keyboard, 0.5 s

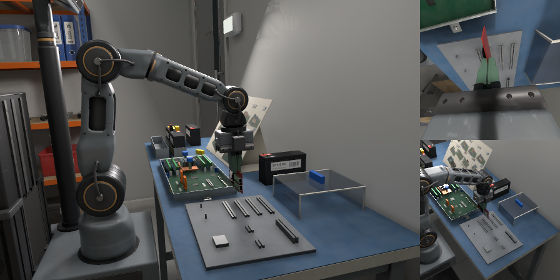R 61 254 812, 2 100 -1, 97 -2 25, 1. Base. Camera 362, -1 21 98, 100 3 0

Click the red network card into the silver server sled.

> a52 f1 w98 q1 j1 x1
